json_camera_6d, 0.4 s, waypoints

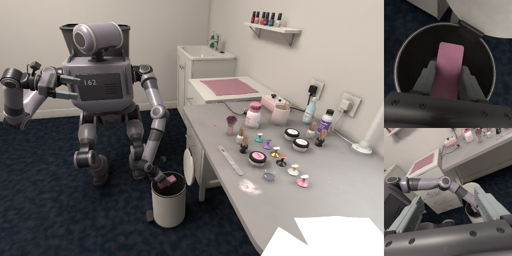R -486 -164 889, 89 10 45, 25 71 -66, 94. L -150 311 1258, 46 54 70, 58 42 -70, 45. Camera 1229, 4 -86 -50
{"right": {"position": [-0.486, -0.164, 0.889], "rotation": [0.381, -0.695, -0.609, 0.249, 0.712, -0.656], "gripper": 0.094}, "left": {"position": [-0.150, 0.311, 1.258], "rotation": [0.677, -0.726, 0.120, 0.576, 0.422, -0.700], "gripper": 0.045}}

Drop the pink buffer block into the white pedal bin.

{"right": {"position": [-0.486, -0.165, 0.889], "rotation": [0.381, -0.695, -0.609, 0.250, 0.712, -0.656], "gripper": 0.094}, "left": {"position": [-0.150, 0.311, 1.258], "rotation": [0.687, -0.717, 0.118, 0.569, 0.430, -0.701], "gripper": 0.076}}
